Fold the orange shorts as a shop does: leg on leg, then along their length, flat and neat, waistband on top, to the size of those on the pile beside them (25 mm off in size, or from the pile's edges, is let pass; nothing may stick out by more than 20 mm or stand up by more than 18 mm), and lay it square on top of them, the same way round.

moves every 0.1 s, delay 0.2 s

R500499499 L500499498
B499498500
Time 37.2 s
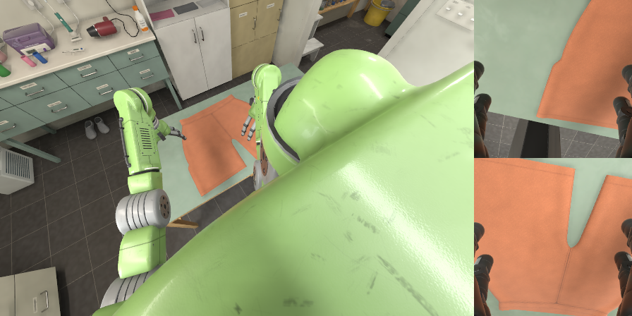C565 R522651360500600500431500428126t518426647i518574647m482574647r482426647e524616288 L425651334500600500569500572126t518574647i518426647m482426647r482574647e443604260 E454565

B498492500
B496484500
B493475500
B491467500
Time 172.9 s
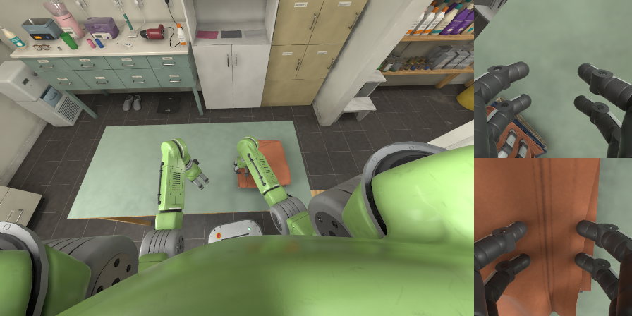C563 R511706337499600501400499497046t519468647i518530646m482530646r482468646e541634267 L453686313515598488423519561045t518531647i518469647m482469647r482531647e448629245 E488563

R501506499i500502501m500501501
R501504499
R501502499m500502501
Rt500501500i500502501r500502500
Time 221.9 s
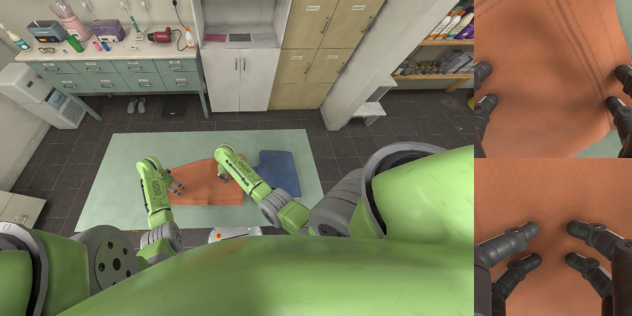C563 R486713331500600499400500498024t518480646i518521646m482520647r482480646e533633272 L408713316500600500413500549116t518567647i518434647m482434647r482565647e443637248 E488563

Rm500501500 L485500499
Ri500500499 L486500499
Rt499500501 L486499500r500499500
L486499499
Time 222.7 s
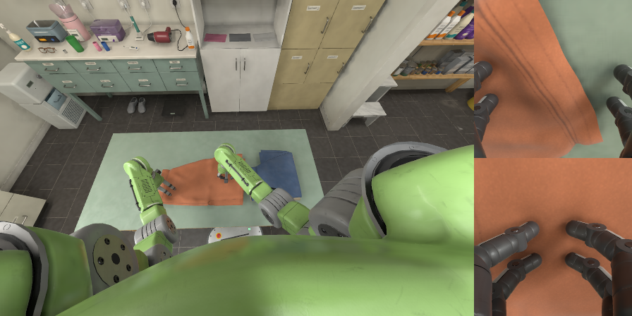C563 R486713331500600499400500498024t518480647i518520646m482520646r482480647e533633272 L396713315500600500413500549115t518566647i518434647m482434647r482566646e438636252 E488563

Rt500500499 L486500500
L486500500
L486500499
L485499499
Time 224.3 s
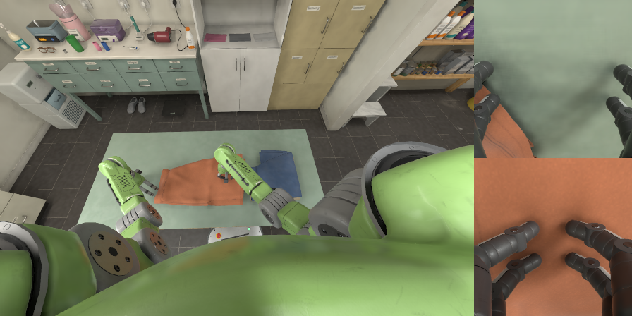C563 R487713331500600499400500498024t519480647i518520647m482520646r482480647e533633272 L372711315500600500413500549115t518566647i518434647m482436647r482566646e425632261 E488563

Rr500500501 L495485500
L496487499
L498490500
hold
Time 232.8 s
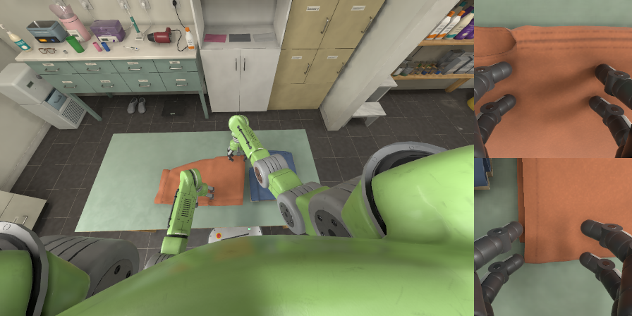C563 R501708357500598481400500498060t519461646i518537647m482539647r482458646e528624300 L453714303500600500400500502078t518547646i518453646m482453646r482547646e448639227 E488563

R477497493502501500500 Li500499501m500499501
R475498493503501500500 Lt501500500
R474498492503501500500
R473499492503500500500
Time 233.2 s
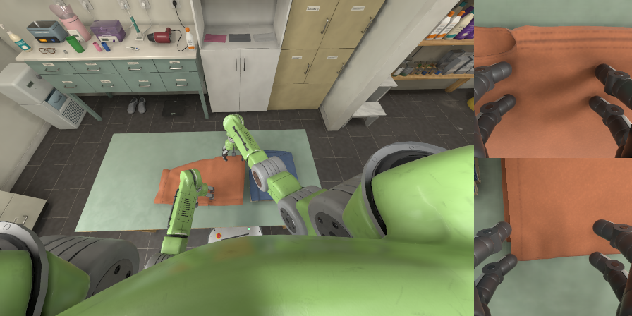C563 R494704356500599484400500499077t519453646i518546647m482546647r482453646e526624298 L453714303500600500400500502078t518547646i518453646m482453646r482547646e448639227 E488563

R473499492503500500500
R473498492503501500500
R473498492503501501500 Lt499500500
R473498492503501501500
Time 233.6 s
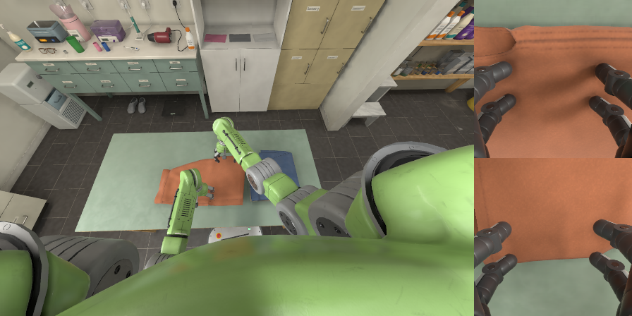C563 R483704353501599488400501499077t519453646i518547647m482546647r482453646e521624296 L453714303500600500400500502078t519547646i518453647m482453647r482547646e448639227 E488563

R474499492503500500500e489501497
R475499493503500500500 Lt500499501
R476499493503501501500
R477498493503501501500
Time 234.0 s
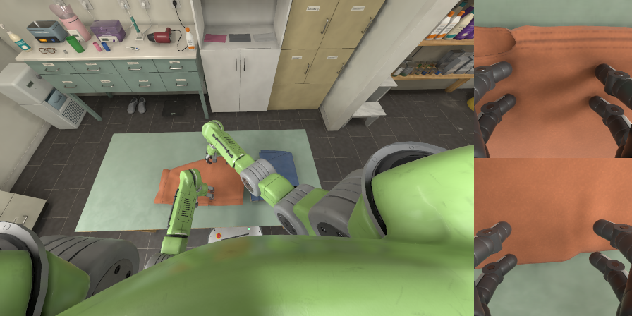C563 R471703350500600493400501500077t519453646i518547647m482546647r482453646e515622294 L453714303500600500400500502078t518547646i518453647m482453647r482547646e448639227 E488563

R478499493
R479498494502500500500
R481498495502500500500
R483499494502500500500 Lt500500499i500500499m500499500
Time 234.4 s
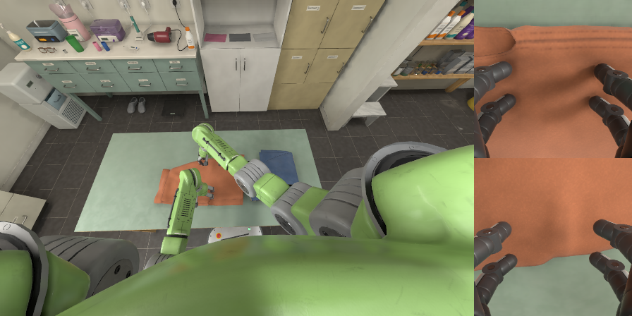C563 R462702348500600496400500501077t519453646i518547647m482546647r482453646e512621294 L453713303500600500400500502078t519547647i518453647m482453647r482547646e448639227 E488563

R485499495502501501500
R492499497
hold
Lt499501500i500500501r500501501
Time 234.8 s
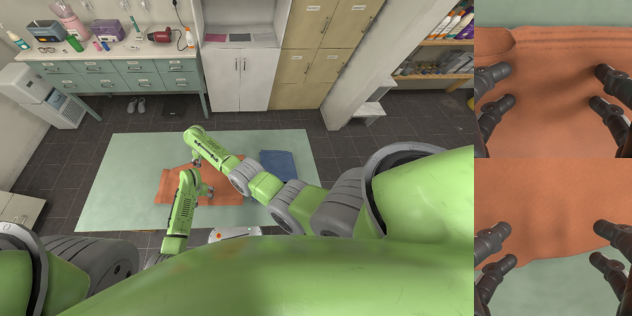C563 R455702346500600499400500502077t519453646i518547647m482546647r482453646e508620294 L453713303500600500400500502077t519547647i518453646m482453647r482547646e448639227 E488563

hold
hold
R501503499
R501506499 Lr500501500
R501508498 Lt501500501
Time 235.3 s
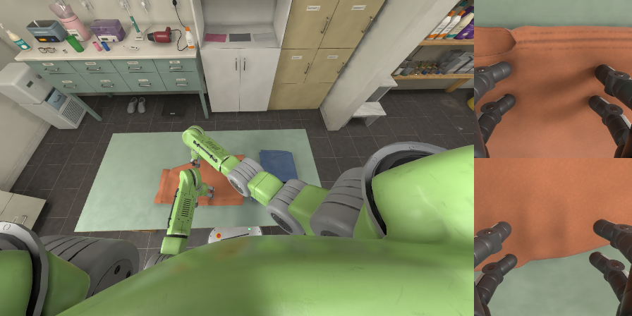C563 R454702346500600499400500502077t519453646i518547647m482546647r482453646e507619294 L453713303500600500400500502078t518547646i518453647m482453647r482547647e448639227 E488563

R500509498
R501511498 Lm500500499
R501511498
R501511498
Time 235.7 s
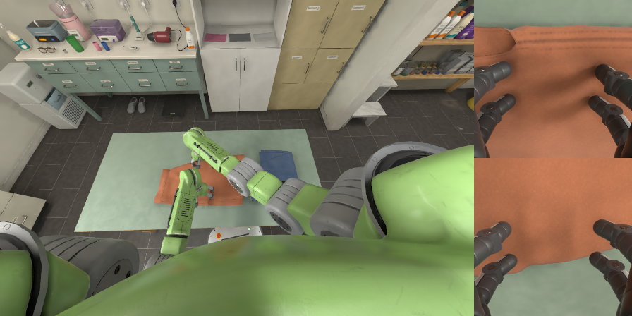C563 R454705345500600499400500502077t519453646i518547647m482546647r482453646e507620294 L453713303500600500400500502078t518547647i518453647m482453647r482547647e448639227 E488563

R500511498 Lt500500499r500501499
R501511499 Lm500500501
R501509499
R501509499
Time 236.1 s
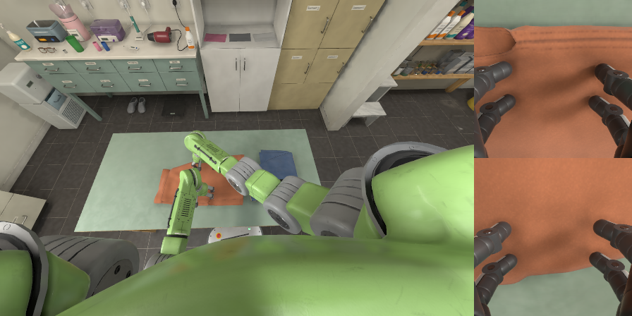C563 R454710345500600499400500502077t519453646i518547647m482546647r482453646e506620295 L453713303500600500400500502078t519547647i518453647m482453646r482547647e448639227 E488563

R500507499
R500504500 Lr500501500
R501502499m500501500
Ri500501500
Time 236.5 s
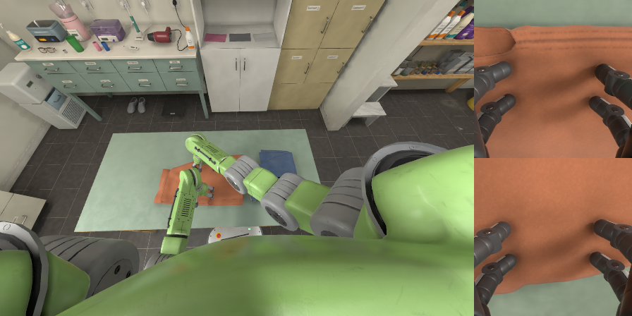C563 R454713345500600499400500502077t519453646i518546647m482546647r482452646e504620296 L453713303500600500400500502078t519547646i518453647m482453647r482547646e448639227 E488563

Rt499501500r500501501
Rt499504500i500497500m500497500r500504501 Lt500497500i500503499m500503500r500497500
Rt500505500i500495500m500495500r500506500 Lt500495501i500505500m500505500r500494501
Rt500505500r500505500 Lt500495500
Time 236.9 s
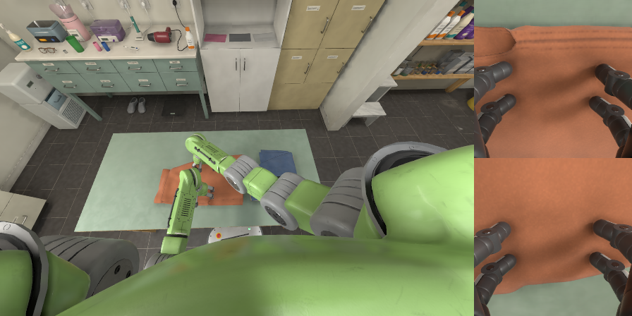C563 R454713345500600499400500502077t518453646i518546647m482546647r482452646e504620296 L453713303500600500400500502078t519547646i518453647m482453647r482547646e448639228 E488563

Rt500505500i500495500m500495500r500505500 Lt500495500i500505500m500505500r500494500
Rt500505500i500495500m500495500r500506500 Lt500496500i500505500m500505500r500495500
Rt500505500i500495500m500495500 Lt500495500i500505500m500505500r500495500
Rt500505500i500495500m500495500 Lt500495500i500505500m500505500r500495500
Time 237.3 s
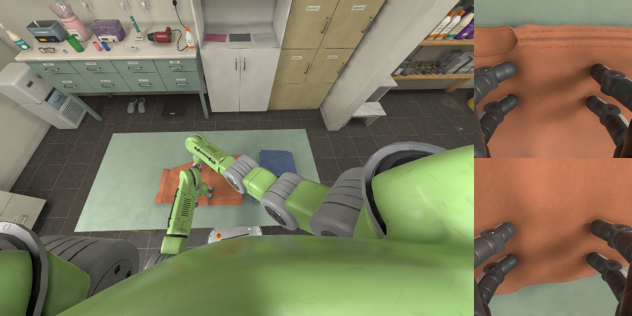C563 R453713345500600500400500502068t518458646i518542646m482542646r482455646e504619296 L453713303500600500400500502068t519541647i518458646m482457646r482542646e448639227 E488563

Rt500505500i500495500m500495500r500505500 Lt500495500i500505500m500505500r500495500
Rt500505500i500495500m500495500r500505500 Lt500495500i500505500m500505500r500495500
Rt500505500i500495500m500495500r500505500 Lt500495500i500505500m500505500r500495500
Rt500505500i500495500m500495500r500505500 Lt500495500i500505500m500505500r500495500
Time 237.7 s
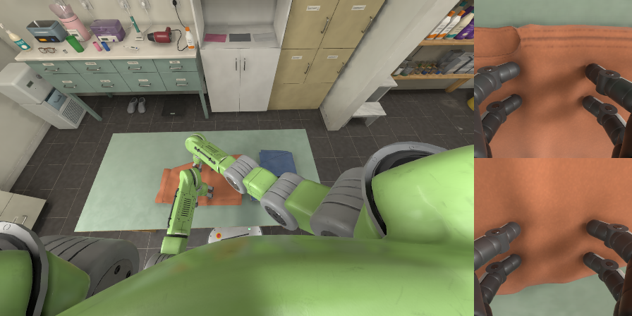C563 R453713345500600500400500502060t518463647i518539646m482538646r482459646e504619296 L453713303500600500400500502059t519536647i518461646m482461646r482539647e448639227 E488563

Rt500505500i500495500m500495500r500505501 Lt500495500i500505500m500505500r500495500
Rt500505500i500495500m500495500r500505501 Lt500495500i500505500m500505500r500495500
Rt500505500i500495500m500495500r500505500 Lt500495500i500505500m500505500r500495500
Rt500505500i500495500m500495500r500505500 Lt500495500i500505500m500505500r500495500
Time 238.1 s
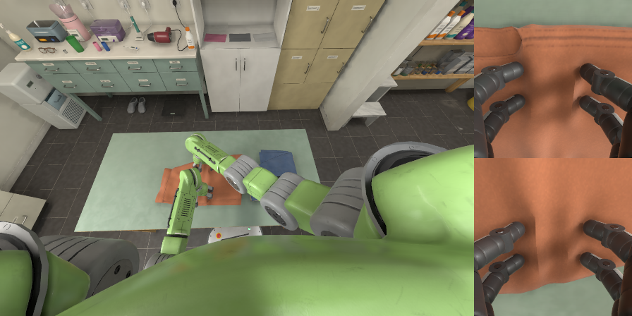C563 R453713345499600499400500502054t518466647i518536647m482536647r482461646e504620296 L453713303500600500400500502051t519532647i518464647m482463647r482536647e448639227 E488563

Rt500505500i500495500m500495500r500505500 Lt500494500i500505500m500505500r500495500
Rt500505500i500495500m500495500r500505500 Lt500494500i500505500m500505500r500495500
Rt500506500i500495500m500495500r500505500 Lt500494500i500505500m500505500r500495500
Rt500506500i500495500m500495500r500505500 Lt500494500i500505500m500505500r500495500
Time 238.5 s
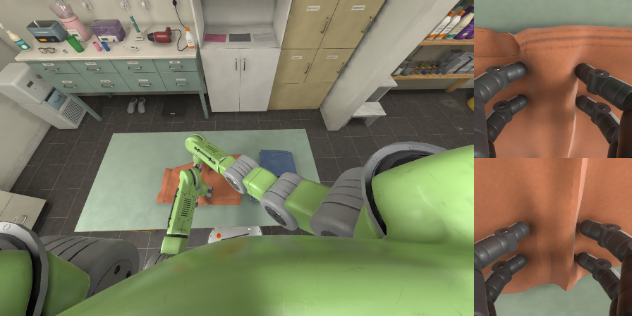C563 R453713345500600500400500502045t518471647i518532647m482531647r482465646e504619296 L453713303500600500400500502041t519526647i518469647m482467647r482531647e448639227 E488563

Rt500506500i500495500m500495500r500505500 Lt500494500i500505500m500505500r500494500
Rt500506499i500495500m500495500r500505500 Lt500493500i500505500m500505500r500494500
Rt500507499i500495500m500495500r500505500 Lt500493499i500505500m500505500r500494500
Ri500495500m500495500r500505500 Lt500493499i500506500m500505500r500494500
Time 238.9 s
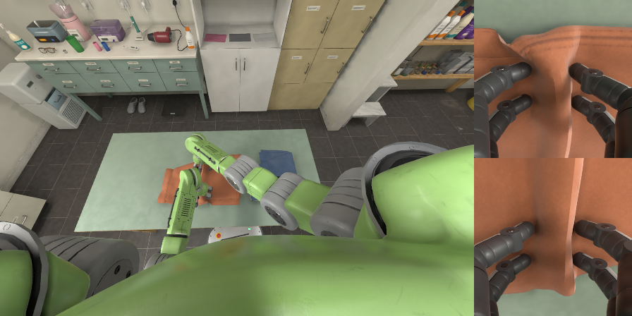C563 R453713345500600499400500502035t518476647i518528647m482527647r482469646e504619296 L453713303500600500400500502032t519521647i518473647m482472647r482526647e448639228 E488563

Rt500505500i500495500m500495500r500505500 Lt500493499i500506500m500505500r500494500
Rt500505500i500495500m500495500r500505500 Li500506500m500505500r500494500
Rt500505500i500494500m500495500r500505500 Lt500494500i500506500m500505500r500494500
Rt500506500m500495500r500505500 Lt500494500i500507500m500506500r500494500
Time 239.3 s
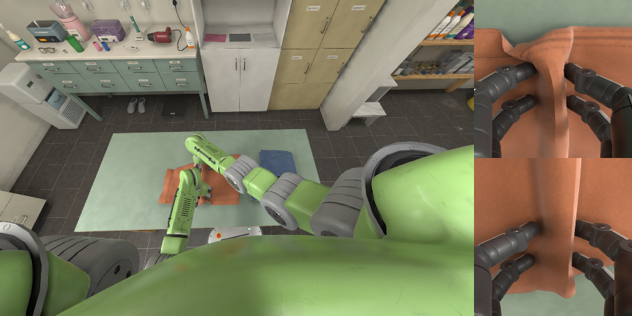C563 R453713345499600499400499502027t518480647i518524647m482523647r482473646e504619296 L453713304500600500400500502022t518515647i518476647m482475647r482521647e448639228 E488563

Rt500506500i500494500m500495500r500505500 Lt500494500m500506500r500494500
Rt500507499i500494500m500495500r500505500 Lt500493499i500507499m500506499r500493499
Rt500507499i500494500m500494500r500505500 Lt500495499i500508499m500506499r500493499
Rt500507499i500494500m500494500r500505500 Lt500498499i500508499m500506500r500493500
